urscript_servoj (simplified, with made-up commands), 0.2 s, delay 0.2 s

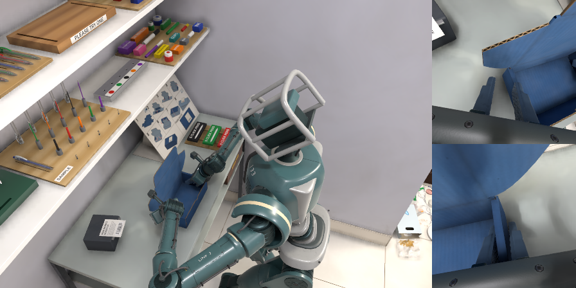R joints 58 39 -89 121 18 -84 87, 451 -112 780, 65 -1 -76, 0 -100 1, 17. L joints 80 58 -96 126 51 -53 50, 453 140 855, 50 -34 -79, -51 -86 5, 28. Torso joints 325. Base. Camera -53 819 1984, 27 -68 -68, -93 -36 -1
right: servoj([1.0135, 0.6728, -1.5611, 2.1189, 0.3124, -1.4605, 1.5174])
right: rq_move(216)
left: servoj([1.3952, 1.0147, -1.6689, 2.2068, 0.8920, -0.9204, 0.8777])
left: rq_move(189)
set_torso([0.325])
set_base([0.000, 0.000, 0.0000])

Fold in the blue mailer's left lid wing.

right: servoj([0.9941, 0.6685, -1.5834, 2.0962, 0.2564, -1.4438, 1.5342])
left: servoj([1.4557, 1.1073, -1.6978, 2.0826, 1.3867, -0.7440, 0.2019])
set_torso([0.324])
